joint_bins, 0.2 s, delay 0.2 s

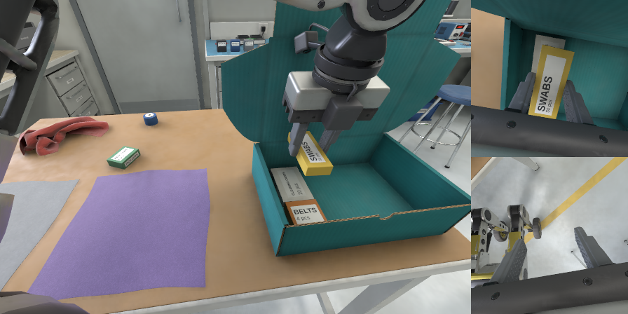R joints 170 82 -131 125 -58 115 -141, 260 -338 169, 0 1 -100, 14 -99 -1, 69. L joints 132 14 -113 98 119 -79 101, 415 33 126, 17 10 -98, 47 -88 0, 39. Torso joints 239. Base. Head 24 39. Camera 118 35 323, 71 32 -63, 41 -91 0

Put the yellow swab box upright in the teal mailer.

128 129 128 128 127 128 128 159 118 118 120 116 124 137 126 84 129 128 128 128 128 128
